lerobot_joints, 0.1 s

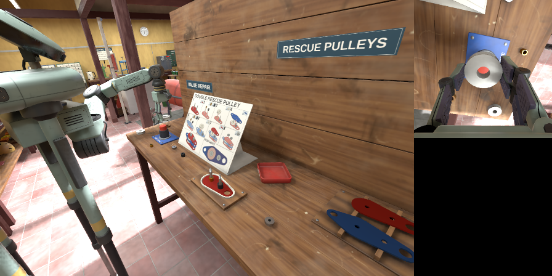R joints -61 110 67 110 63 103 40, 635 7 149, 0 0 -100, -99 12 0, 55. Torso joints 605. Base. Camera -26 -814 467, 71 56 -42, 59 -80 -8
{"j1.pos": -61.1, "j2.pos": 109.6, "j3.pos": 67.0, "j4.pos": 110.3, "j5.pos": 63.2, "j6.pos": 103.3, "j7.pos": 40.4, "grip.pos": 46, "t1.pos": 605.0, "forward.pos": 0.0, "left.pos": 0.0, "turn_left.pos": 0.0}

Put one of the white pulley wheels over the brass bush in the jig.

{"j1.pos": -61.0, "j2.pos": 109.6, "j3.pos": 67.1, "j4.pos": 110.3, "j5.pos": 63.2, "j6.pos": 103.3, "j7.pos": 40.5, "grip.pos": 38, "t1.pos": 605.0, "forward.pos": -11.4, "left.pos": -35.7, "turn_left.pos": 0.0}
